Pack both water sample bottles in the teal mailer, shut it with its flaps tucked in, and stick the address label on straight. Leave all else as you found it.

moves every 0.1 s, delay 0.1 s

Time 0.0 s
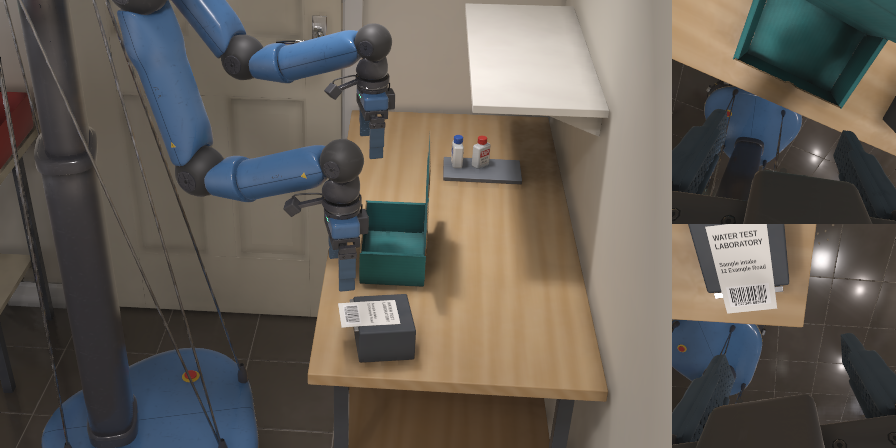C533 R502760612500600500517500401094e435726649 L518744707500600500516500401094e449708741

hold
B500501496
B501504486
B502508473
B504512460
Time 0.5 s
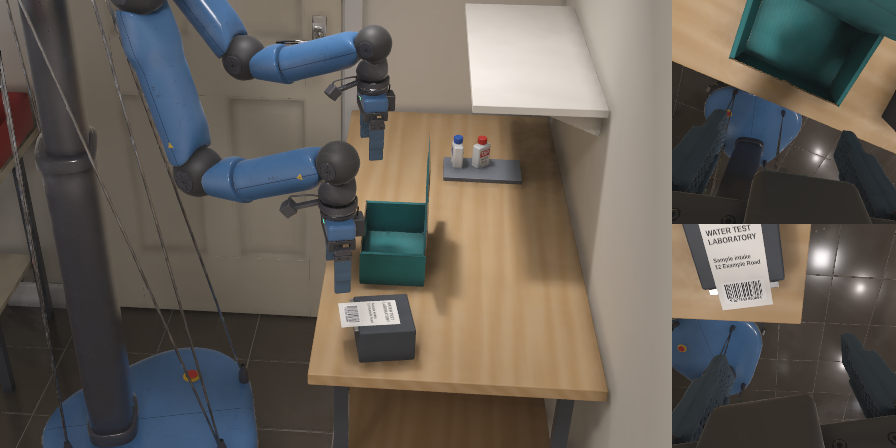C533 R499760610500600500514500401094e434726649 L518744704500600500514500401094e450708741

B505515448
B505517439
B506519432
B507520428
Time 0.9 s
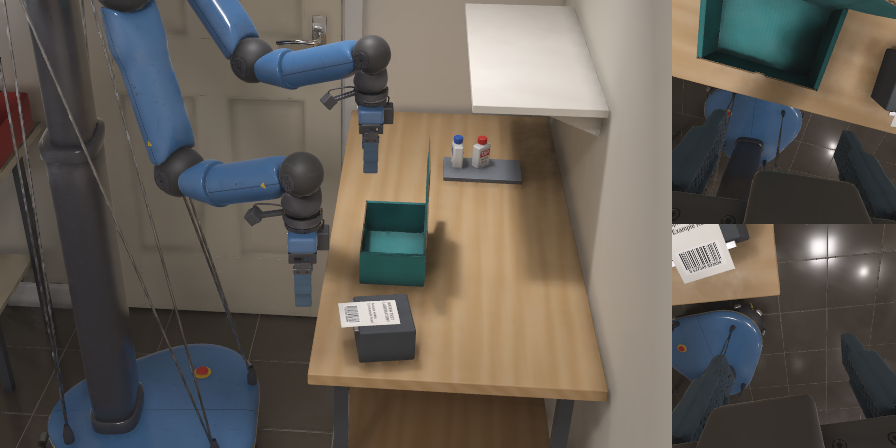C533 R485760601500600500500500400094e425726649 L517744692500600500500500400094e455708737

B507520426
B506520427
R500500500 L500500500 B506519430
B506518437
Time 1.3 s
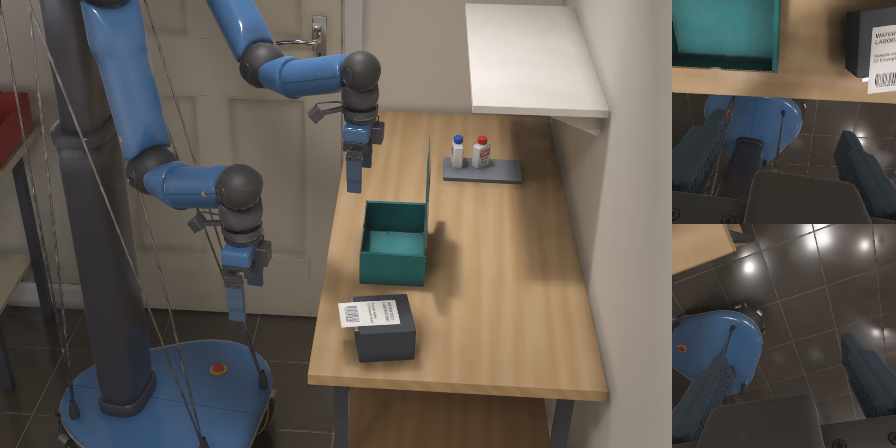C533 R460760591500600500478500403094e412726651 L511744672500600500477500403094e461708730

B505515445
B504512455
B502509467
B501505481
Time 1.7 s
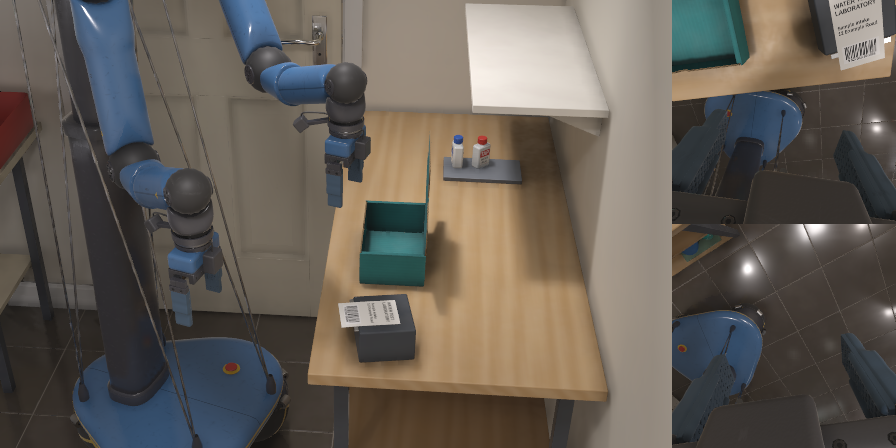C533 R438760587500600500460500408094e403726654 L503744657500600500460500408094e464708724

hold
hold
hold
hold
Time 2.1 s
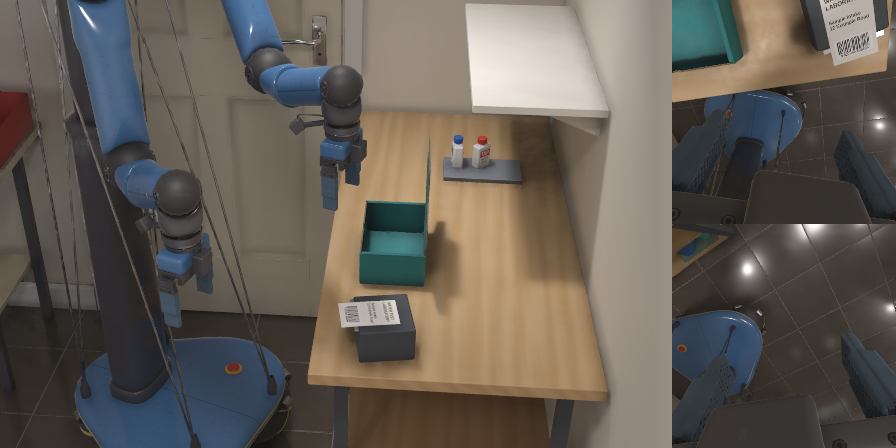C533 R435760587500600500458500409094e401726655 L502744656500600500458500409094e464708723

hold
hold
R500502500 L500503500
R500509500e500509500 L500509500e500509500
R499518500e500518500 L499517500e500518500
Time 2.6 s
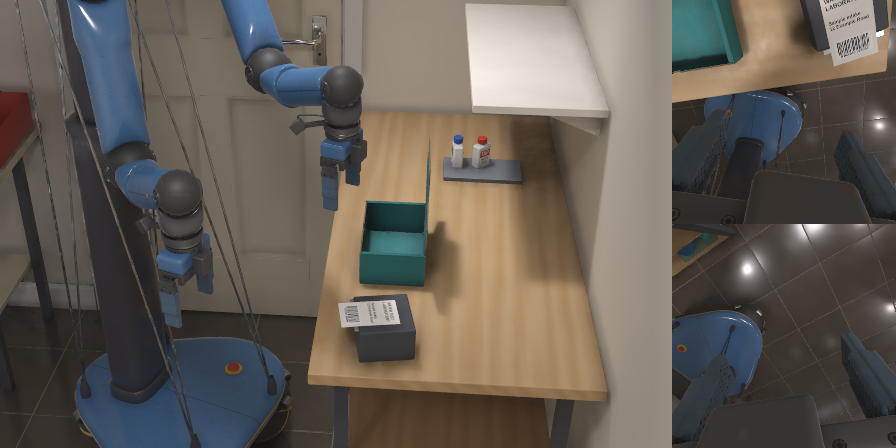C533 R435760587500600500458500409094e401726655 L502745656500600500458500409094e464708723

R500524500e499522501 L500524500e500523501
R500524500e499521501 L500524500e500522501
R500522501e500521501 L500522500e500521501
R500520501e500521500 L500520500e500520500
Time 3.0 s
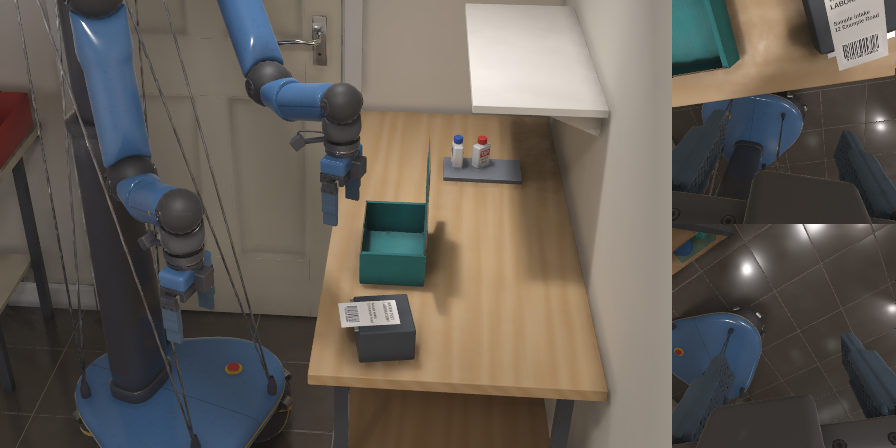C533 R435770587500600500458500409094e401735655 L502754656500600500458500409094e464716723

R500519500e500520500 L500520501e500520500
R500519500e500520500 L500519501e500520500
R500517500e500520499 L500516500e500520499
R500510500e501517498 L500510500e501516498
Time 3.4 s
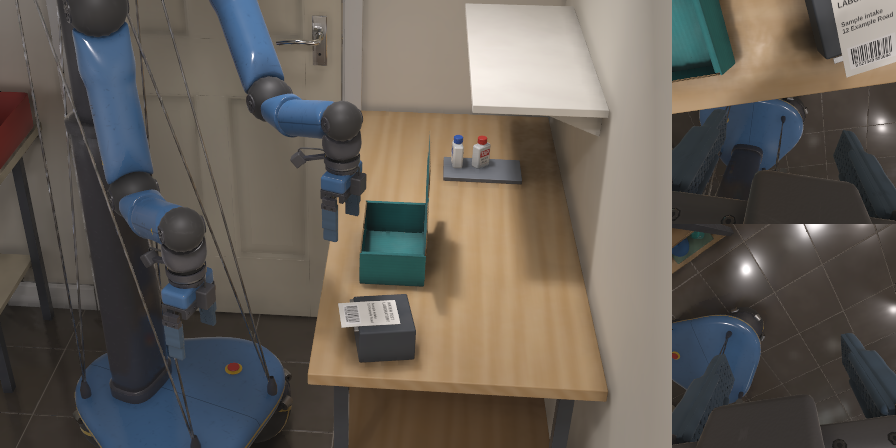C533 R435779587500600500458500409094e401744655 L502763656500600500458500409094e464725723

hold
hold
hold
hold
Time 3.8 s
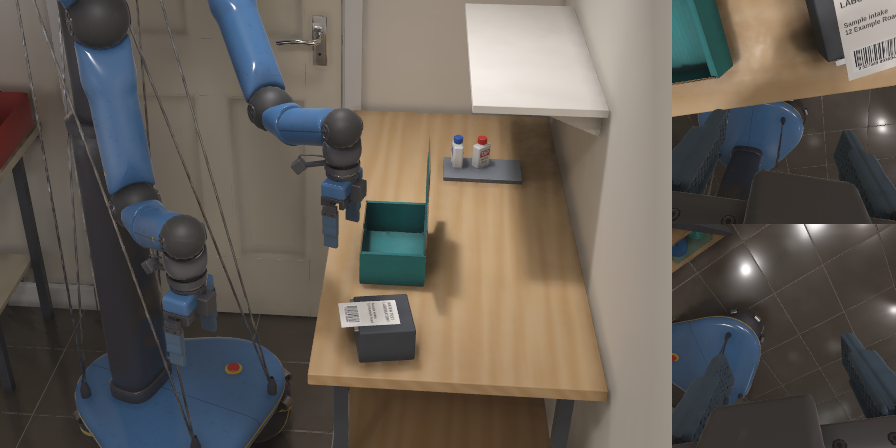C533 R435781587500600500458500409094e401748654 L502766656500600500458500409094e465729723

hold
R500501500 B500503500
B502514500
B504529500
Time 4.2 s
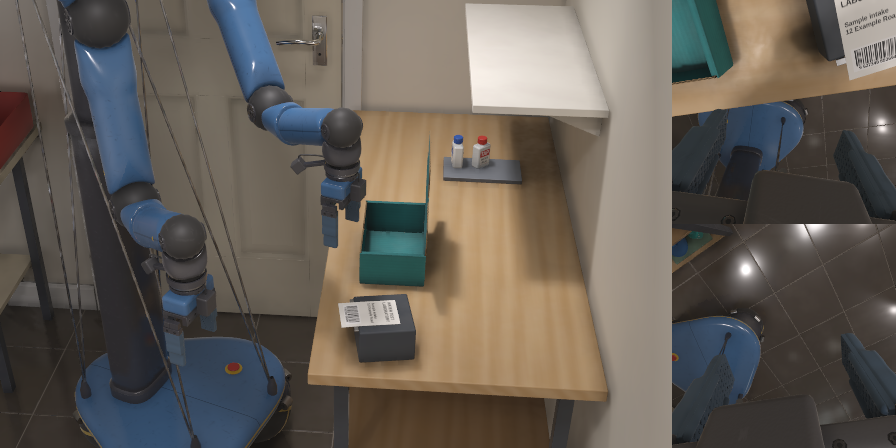C533 R435781587500600500458500409094e401748655 L502766656500600500458500409094e465729723

B505544500
L504500506 B506552500
R503496506 B506554500
B506549500
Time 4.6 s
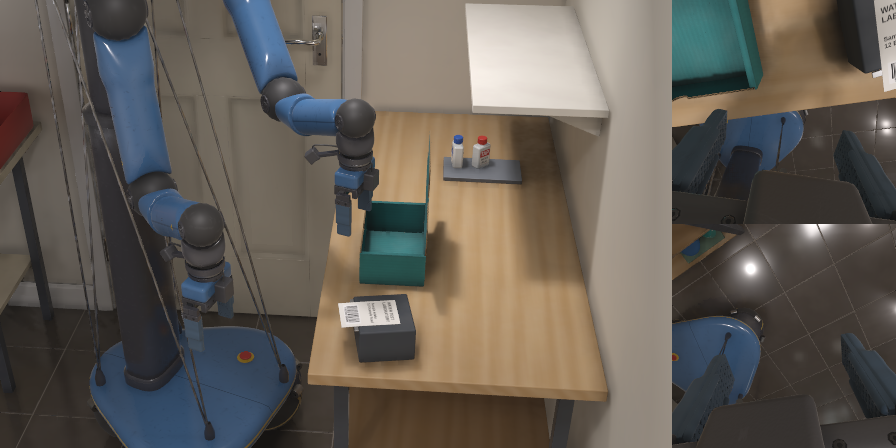C533 R444782601500600500458500409094e410748669 L511766670500600501458501409094e473729737

B504538499
B502523499
hold
hold
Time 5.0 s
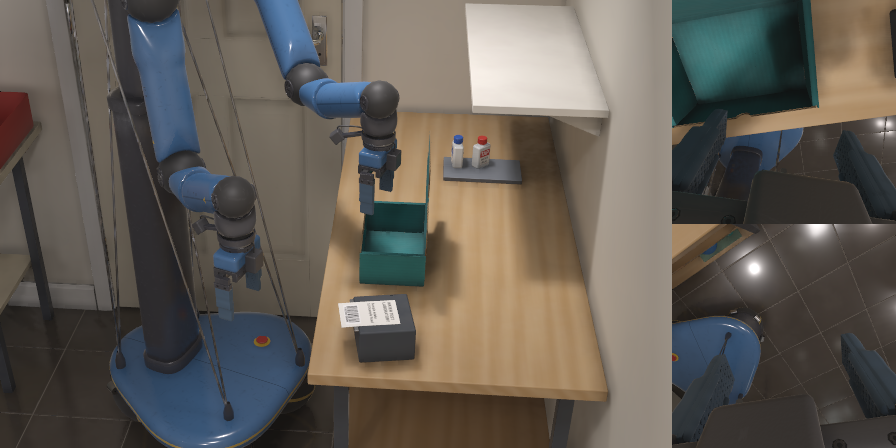C533 R454781618500600499458499409094e419748685 L521766687500600499458499409094e483729753

hold
hold
hold
hold
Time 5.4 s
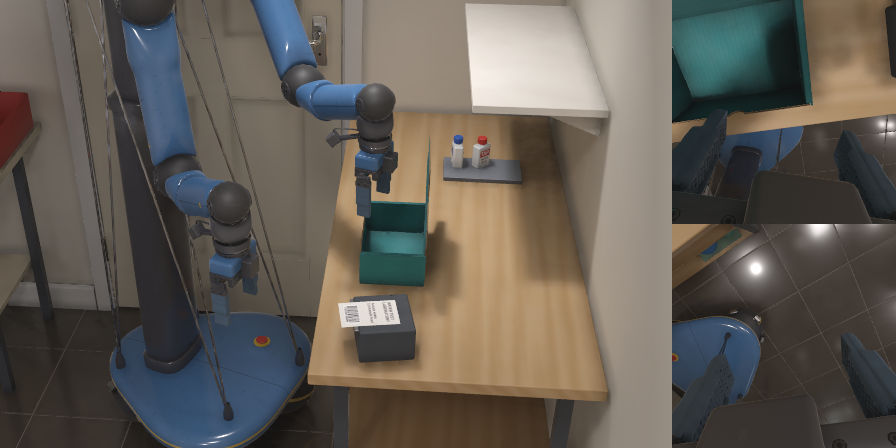C533 R452782615500600500458500409094e419748684 L519766684500600500458500409094e482729752

hold
hold
hold
hold
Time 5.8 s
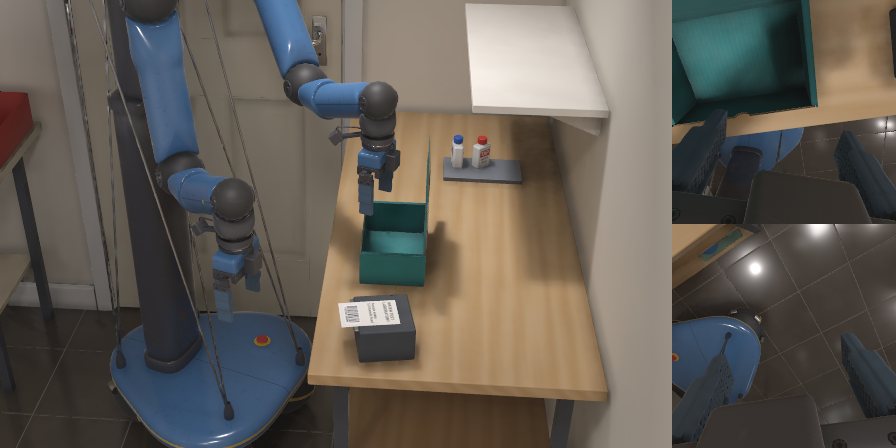C533 R453781617500600500458500409094e419748684 L520766686500600500458500409094e482729752

R513502505496493496460 L506507514498498489476
R528504511492485493460 L514515531495496477500
R537505516489480491460 L519519546493495470500
R542504518488477489500 L522518554492495467500
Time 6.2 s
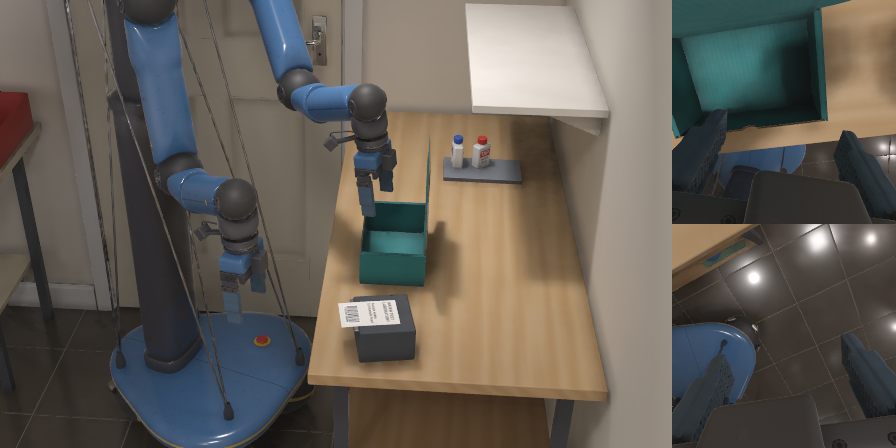C533 R459783618505600495468497405094e418749688 L523770691516599497461504408094e477736760

R546502519488475488460 L522516558493495471500
R547499519489474489460 L521513558495495478500
R548495520490474490465 L522510558496496485500
R548492521490474491500 L522509559497496489500
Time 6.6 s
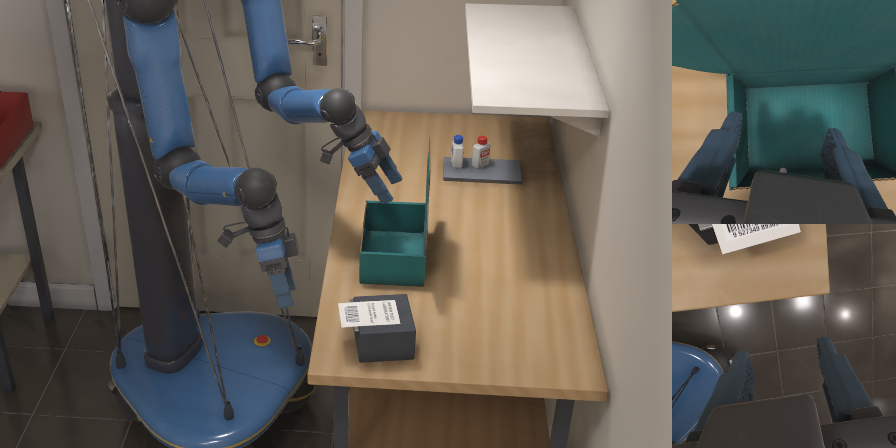C533 R476784625523596484498484401056e416750696 L531776712552585490469508405070e462749788

R546487523491475493500 L521508560497496492500
R544482524493475495500 L520507560498496495500
R543480522494474497500 L520506560498496497500
R544481520495473498500 L520505560498497497500
